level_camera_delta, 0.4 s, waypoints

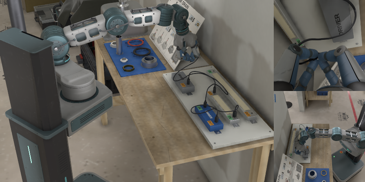R 229 975 1836, 25 95 20, -63 0 78, 6, tips 0 -17 153, 8 0 150, 0 8 150, -16 0 154. Base. Camera 1092, -1 53 85, 100 2 0

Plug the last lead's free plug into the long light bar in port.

R593510516479493456494t500527481i469500472m500469472r541500465 B500500500
